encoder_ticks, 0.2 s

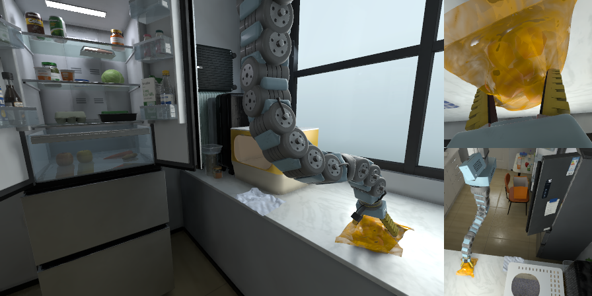R joints 8 0 11 22 25 -20 -18, 550 -149 731, 42 -2 -91, -11 99 -8, 92. Torso joints 408. Base. Camera -316 -420 1191, 54 82 -18, 83 -55 -3
2142,2042,2174,2296,2336,1817,1846,92,408,0,0,2048

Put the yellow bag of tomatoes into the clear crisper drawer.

2140,2043,2174,2294,2332,1819,1846,92,408,0,0,2048
